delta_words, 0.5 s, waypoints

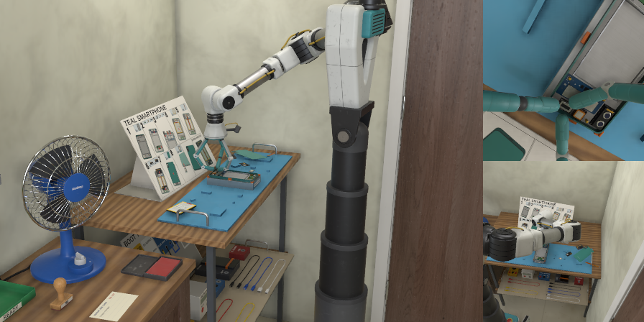R -86 787 2160, 2 100 -1, -29 -1 -96, 13, tips 0 -12 166, 13 6 167, -12 5 167. Base. Camera 809, 0 32 95, 100 -1 0

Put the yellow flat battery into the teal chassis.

R up 24 open 2t500497502i500501500m500502500 B500500500
